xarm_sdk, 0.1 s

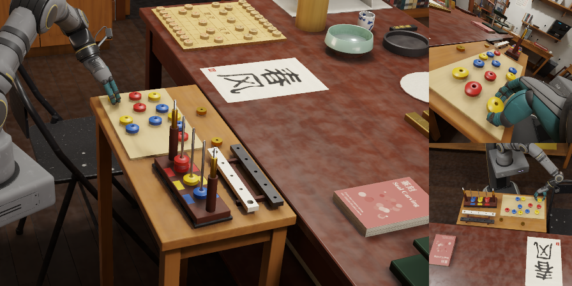R 509 156 23, 31 -11 -94, -33 -94 0, 31, tips 13 17 104, 20 62 105, 5 61 105. Base. Camera -472 -1236 944, 60 60 -53, 74 -67 6
arm.set_servo_cartesian([508.8, 155.8, 23.5, -179.8, -19.3, -19.5])
arm.set_gripper_position(332)
arm.move_thumb(12.7, 17.3, 104.4)
arm.move_index(19.8, 61.6, 105.4)
arm.move_middle(5.0, 61.1, 105.4)
base.move(0.0, 0.0, 0.0)

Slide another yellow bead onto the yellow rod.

arm.set_servo_cartesian([508.3, 155.8, 29.0, -179.8, -19.3, -19.5])
arm.set_gripper_position(137)
arm.move_thumb(13.7, 26.2, 102.5)
arm.move_index(19.8, 56.4, 104.4)
arm.move_middle(5.0, 56.0, 103.4)
base.move(0.1, 0.2, 0.0)
